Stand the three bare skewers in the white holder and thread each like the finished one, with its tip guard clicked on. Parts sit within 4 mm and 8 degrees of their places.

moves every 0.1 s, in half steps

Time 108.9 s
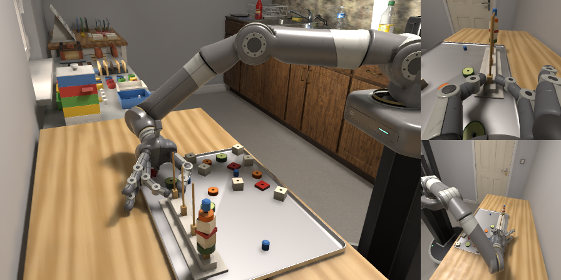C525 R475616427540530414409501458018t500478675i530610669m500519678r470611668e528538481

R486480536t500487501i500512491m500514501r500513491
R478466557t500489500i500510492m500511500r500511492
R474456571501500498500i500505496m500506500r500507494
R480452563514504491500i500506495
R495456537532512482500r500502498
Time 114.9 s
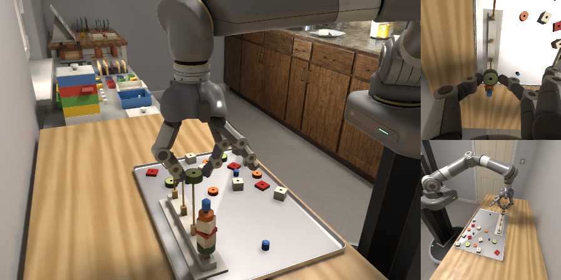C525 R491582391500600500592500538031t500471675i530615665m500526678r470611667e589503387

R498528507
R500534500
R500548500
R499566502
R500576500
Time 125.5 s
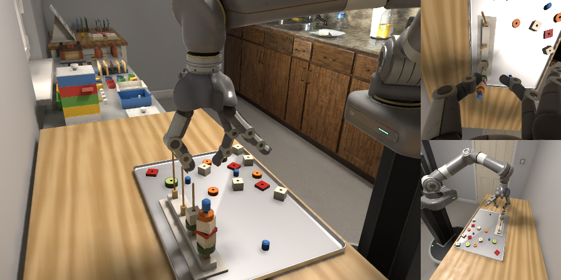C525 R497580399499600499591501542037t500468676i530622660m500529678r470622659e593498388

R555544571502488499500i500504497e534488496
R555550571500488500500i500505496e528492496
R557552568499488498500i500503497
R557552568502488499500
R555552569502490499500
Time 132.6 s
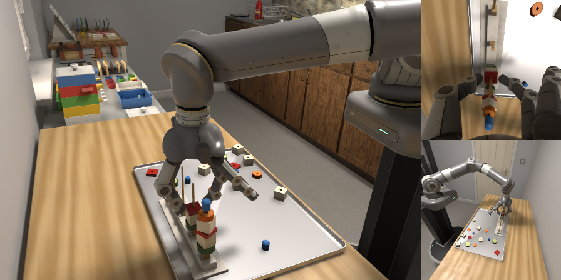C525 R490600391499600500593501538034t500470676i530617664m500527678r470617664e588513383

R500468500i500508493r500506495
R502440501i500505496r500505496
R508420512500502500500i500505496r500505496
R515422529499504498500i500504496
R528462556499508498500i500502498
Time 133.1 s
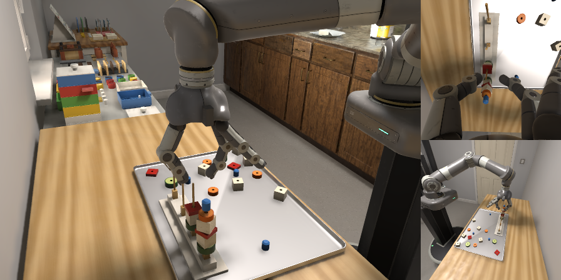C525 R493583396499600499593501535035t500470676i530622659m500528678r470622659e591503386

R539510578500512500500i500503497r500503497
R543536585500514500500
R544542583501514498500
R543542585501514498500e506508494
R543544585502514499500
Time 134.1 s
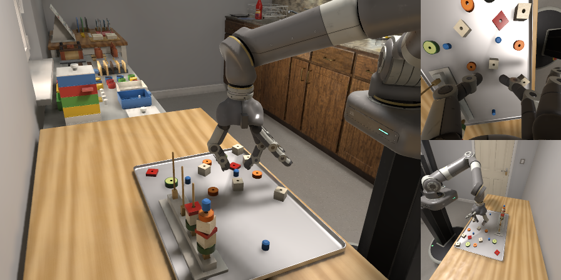C525 R517606442500600499599500511035t500470676i530622659m500528678r470622659e591503386

R513552528
R505532509
hold
hold
hold
R500500500
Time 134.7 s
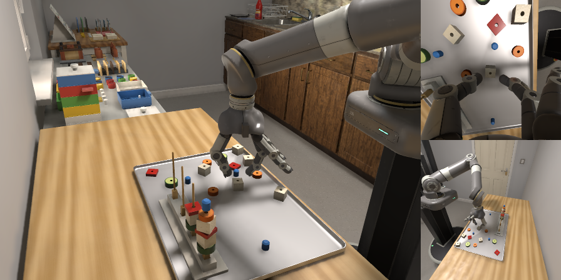C525 R518612444500600500600500510035t500470676i530622659m500528678r470622659e588507385

hold
R500510500
R500528500500502500500
R500534500
R500530500
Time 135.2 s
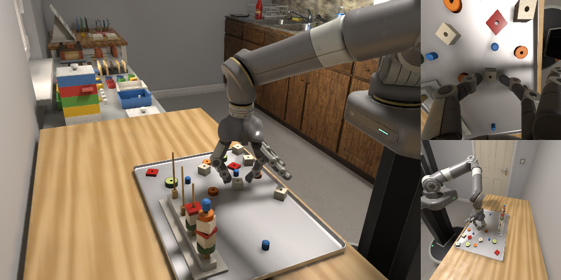C525 R518618443501600500600499509035t500470676i530622659m500528678r470622659e587510384

R500522500t500506500i500502498m500495500r500503498
R500516500
R500510500t500506500m500495500
R500504500t500506500m500495500
Rt500506500m500495500
R500500500t500502499m500496499r500499501
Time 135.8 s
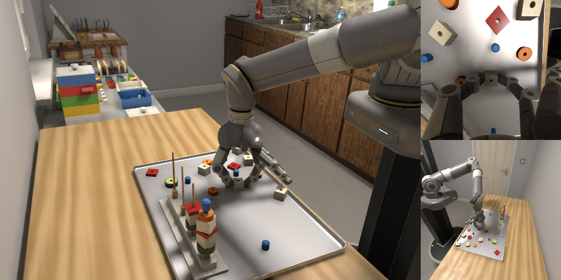C525 R517621444500600500600500509023t500477677i530621660m500523679r470624657e586513384

Rt500503498i500499500m500495497r500494505
R500486500i500497502r500493506
R499458498t500505498i500497502m500493498r500492506
R492438481498498501500t500505499i500499500r500492506
R479432458500494500500r500492506
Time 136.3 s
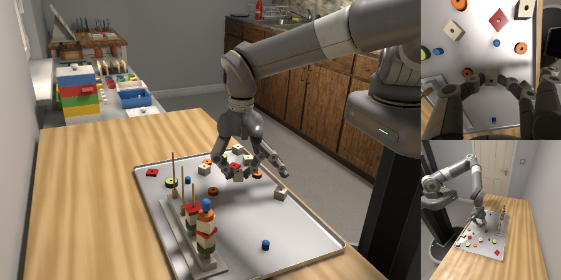C525 R516611441500600499599500510021t500477676i530611668m500522678r470614665e589507385

R469436439500490500500
R465442427500488500500i500504497r500495503
R464446423500488500500e522492495
R464448423500488500500
R462448424500488500500
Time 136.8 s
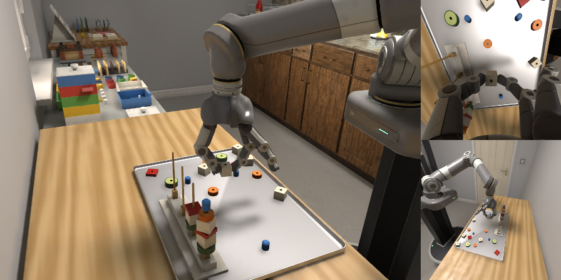C525 R506595420500600500598500521021t500478676i530611668m500522678r470608669e595503384

R462446424500488500500
R464448425498488501500
R464448423498488501500
R463448426498488501500
R463448426498488501500
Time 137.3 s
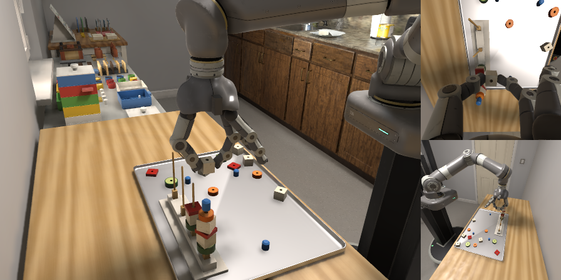C525 R496580398500600500595500533021t500478676i530611668m500522678r470608669e594500386

R467462435498488501500
R476488451498492501500
R487504471500496500500
R495504489
hold
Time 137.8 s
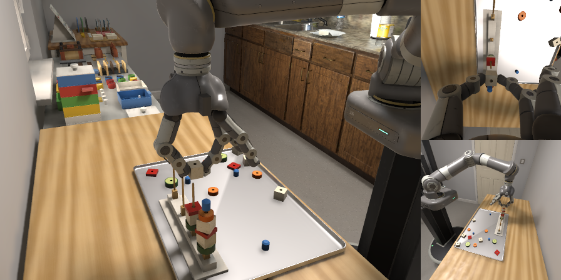C525 R491577389500600501593500537021t500478676i530611668m500522678r470608669e590501387

hold
R496514507498500501500
R491528513
R493530512
R499526504
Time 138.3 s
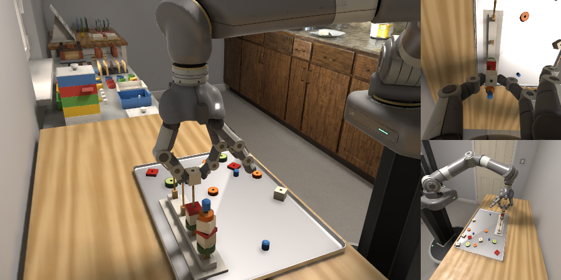C525 R490583391500600500593500537021t500478676i530611668m500522678r470608669e589503387

R501530502
R500540500
R500552500
R500556500t500503499i500503498m500495499
R501542502t500501500i500501499m500498500
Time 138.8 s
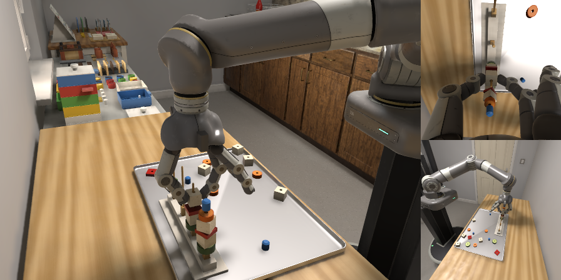C525 R490596391500600500593500537021t500478676i530612667m500522678r470608669e588509384

R499522502t500499500i500499500m500501500
R500508500t500498500i500499501m500502500
Rt500496500i500498502m500503500
Rt500495500i500497502m500504500
Ri500501499r500501499
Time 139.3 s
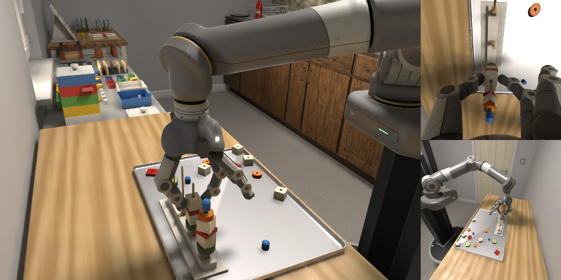C525 R490597391500600500593500537029t500473676i530608671m500526678r470608669e587511384

Rt500499500i500508494m500499500r500509494
R500482500t500497500i500508495m500502500r500511492e502496501
R501454502i500513490r500512491e504482505
R503434516500498500500i500510492r500508494e506464513
R509424535i500508493r500506496
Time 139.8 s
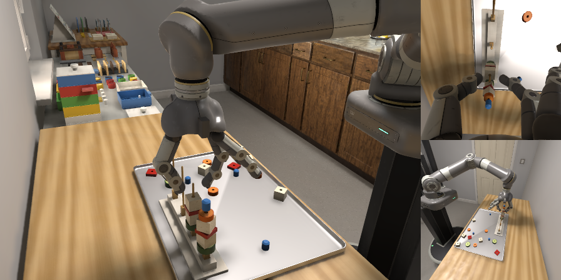C525 R491587394500600500592501538035t500470676i530621660m500528678r470622659e588506385

R514436559i500505496
R518456578499498498500i500503497r500501499
R519484590499496498500
R520510592500496500500r500501499
R519538582
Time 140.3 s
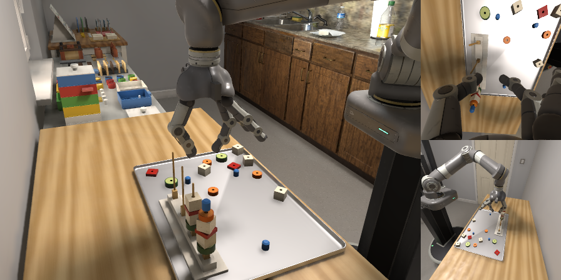C525 R496581416499600498591501541035t500470676i530624657m500528678r470624657e590494391

R517558570502498499500
R516572564
R514576560502498499500
R513578557
R513578555e469534495
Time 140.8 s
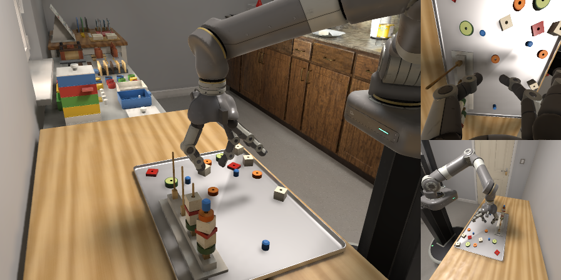C525 R500602433500600499591500542035t500470676i530624657m500528678r470625657e584499392

R509572541e473536494
R505562522500498500500e479532494
R502540508e488522495
R501516502e499508496
hold
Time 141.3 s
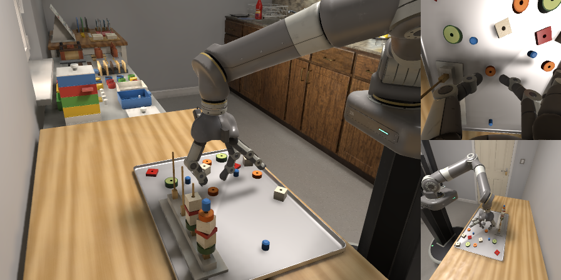C525 R501613438500600499590500543035t500470676i530624657m500528678r470625657e578506391

hold
R500502500
R500518500
R500534500
R500534500
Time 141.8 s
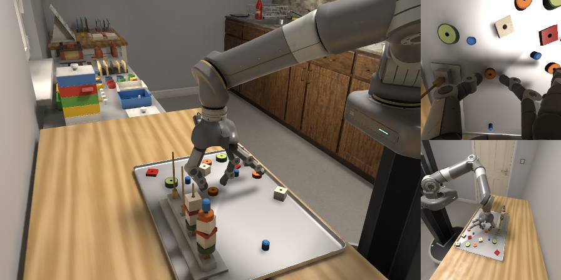C525 R501618438500600499590500543035t500470676i530624657m500528678r470625657e577508390

R500524500t500505500m500495500
R502518499t500506500m500494500
R499516498t500506500m500494500
Rt500506500m500494500
Rt500505500m500494500
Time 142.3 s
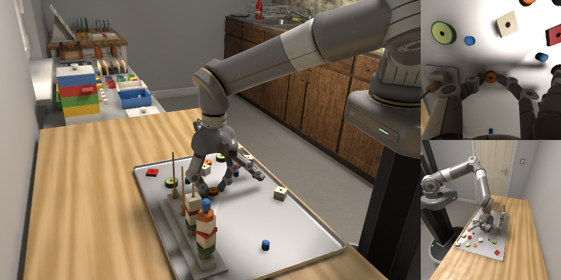C525 R501622438500600499590500543022t500476676i530624657m500522679r470625657e576510390

Rt500501500m500499500
Rt500503499i500497502m500496498r500497503
R500500500i500494505r500494505
R502478499t500504499i500494505m500494498r500494505
R501450498i500495504
R497426484i500495504r500495504
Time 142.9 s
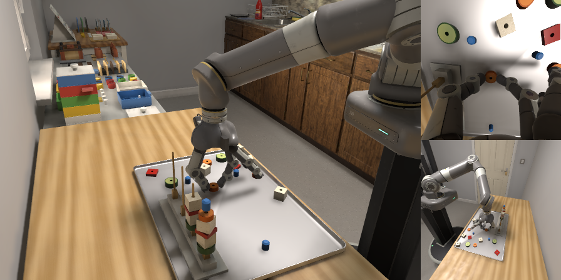C525 R501616437500600499590500543021t500477676i530618662m500521678r470619662e578507390

R493416471500502500500
R491416459i500496503m500495499r500495503
R490418453
R489418451502502499500
R490422449
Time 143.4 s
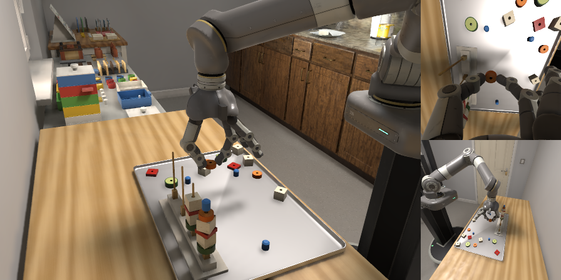C525 R499593426500600500591500542021t500477676i530613666m500522678r470613666e587497391

R489428443500502500500e521486500
R486436435e516494497
R485450425499502498500
R484464415499502498500
R481482412498504501500
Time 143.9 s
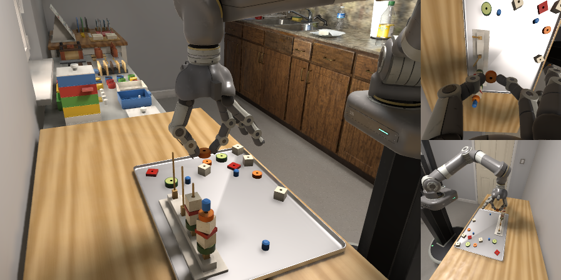C525 R495577407500600501592500540021t500477676i530613666m500522678r470613666e592496390

R481498412
R485508425
R489510445498502501500
R494506473
hold
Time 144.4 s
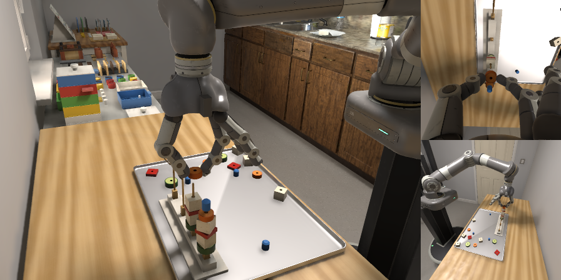C525 R491578389500600500593500537021t500477676i530613666m500522678r470613666e590502387

hold
hold
R496514507
R494528514
R495532512
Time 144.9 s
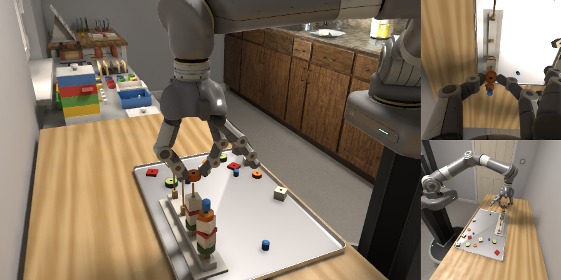C525 R491581390500600499593501538021t500477676i530613666m500522678r470613666e589503387

R499528504
R501532502
R501538502502500499500t500502499m500496499
R498534501t500501500m500499500
R500522500t500499500m500501500
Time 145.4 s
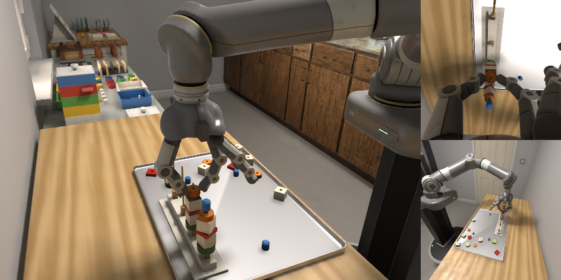C525 R490590391500600500593500538022t500477676i530613666m500522679r470613666e588507385

R501510502t500498500m500502500
Rt500496500m500503500
R500500500t500495500m500504500
Rt500495500i500505496m500504500r500506496
Ri500508494r500508494
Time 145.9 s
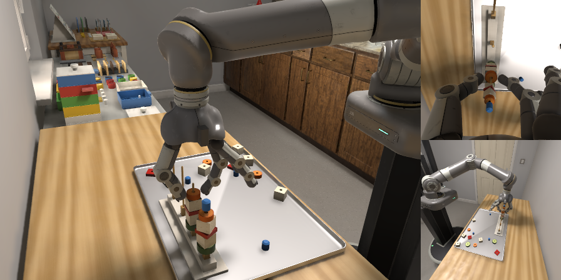C525 R490592391500600500593500538031t500472676i530614665m500526679r470614665e588508385

R500484500i500509493r500508494
R501458502i500507495m500500499r500506495
R509448522r500504497
R520464552i500502498
R529492575500498500500t500503499m500498500r500501499e519472507
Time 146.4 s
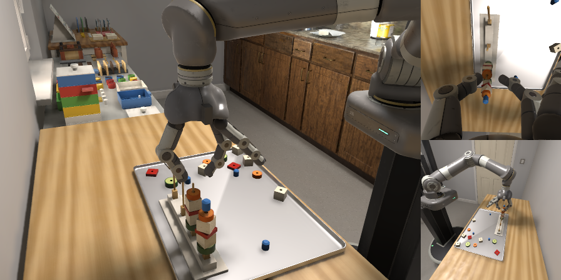C525 R493583397500600500593500538034t500470676i530624658m500527678r470624657e590501387

R534518584t500504499i500497503m500496499r500496503e514482504
R535532586499498498500t500502499i500501499m500499500r500501499e507488504
R533536588t500503499i500498502m500497499r500499501
R533534588t500503500i500501499m500498501r500502498
R535534586t500501500i500502498m500498500r500500501
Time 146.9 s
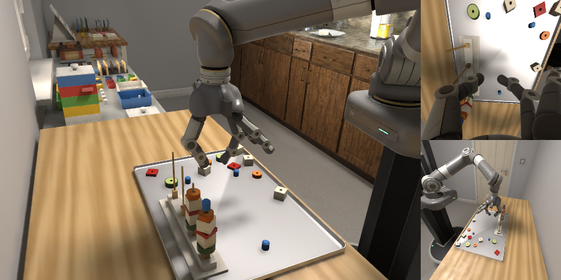C525 R502591421500600499592500539026t500474675i530622660m500524677r470623658e592497389

R535536586502498499500t500501500i500500499m500498500r500496503
R533536586i500502498r500501499
R533534588t500501500i500501499m500497500r500498502
R535534588i500505495m500499500r500503498
R535536586500498500500t500502500i500503497m500498500r500498502
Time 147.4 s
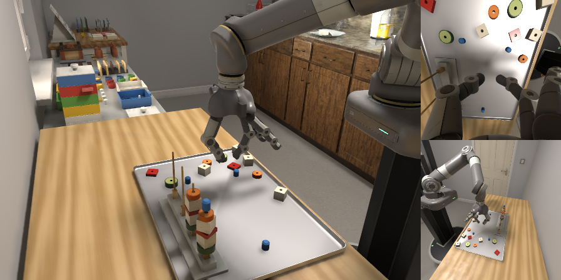C525 R512601445500600499592500540023t500475675i530619662m500521678r470623659e587494393

R532540584t500500501m500502501r500502498
R525544568i500503497
R516548539i500503497
R507538517i500503497
R502518506502500501500
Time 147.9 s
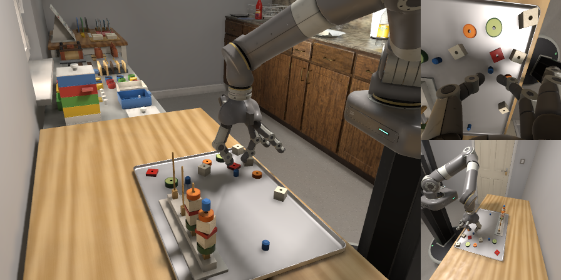C525 R518613460500600499591500541024t500475676i530616664m500523678r470625657e577496398

Ri500505496
Ri500506495
hold
R499510498i500505496
R501528498i500505496
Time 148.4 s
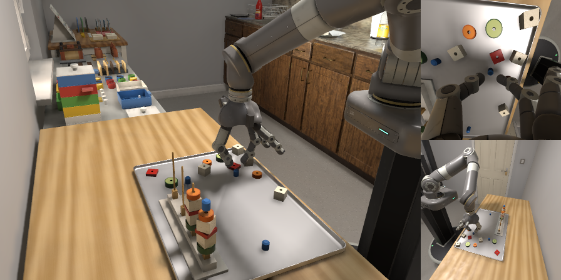C525 R518614460500600500591500541024t500475676i530619662m500523678r470625657e577497397

R500536500i500505496
R500528500i500503497
R500520500500500500500t500506500m500494500
R500516500
R500512500t500506500i500501499m500494500
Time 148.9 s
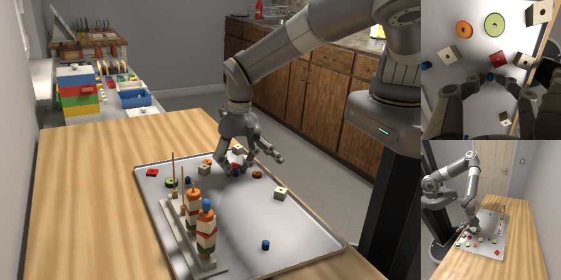C525 R518622460500600500591500541017t500478676i530624657m500519679r470625657e573502396

Rt500506500m500494500
Rt500501499m500498499
R500504500t500503498i500499501m500494497r500498502
Rt500506497i500493506m500490496r500493506
R500486500r500493506
